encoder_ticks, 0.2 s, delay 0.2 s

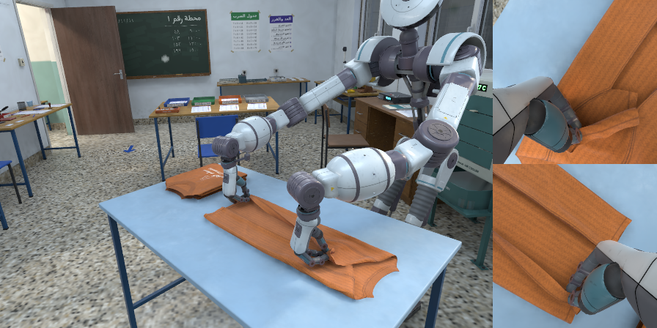R joints 81 15 -57 43 54 -94 7, 806 -174 42, -70 -19 -69, 67 17 -72, 0, tips 21 52 153, 32 69 155, 5 65 153. L joints 80 25 -56 43 59 -93 5, 799 319 46, -72 9 -69, -69 8 72, 0, tips 21 -50 153, 27 -68 155, 5 -65 153. Torso joints 504. Base. Camera 1405 997 666, -43 -83 -34, -88 47 -4
2965,2218,1401,2538,2664,977,2128,0,21,52,153,32,69,155,5,65,153,2962,2338,1407,2542,2716,992,2103,0,21,-50,153,27,-68,155,5,-65,153,504,0,0,2048

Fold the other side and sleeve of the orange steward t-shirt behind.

2944,2261,1395,2633,2668,1019,2168,26,22,35,153,29,81,154,6,82,154,2935,2378,1423,2635,2710,1029,2139,27,22,-35,153,30,-81,155,6,-81,155,504,0,0,2048
